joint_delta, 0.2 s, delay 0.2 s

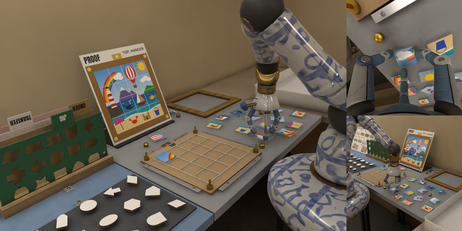R joints -49 41 -81 134 54 53 -21, 362 -96 846, 0 0 -100, 68 -74 0, 53, tips 0 -35 147, 30 17 146, -30 17 146. Torso joints 465. Base. Camera -178 769 1321, 71 -59 -37, -66 -75 -6

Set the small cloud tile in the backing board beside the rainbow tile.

R509502514503510491493497t500504499i498499500m502499500 B500500500
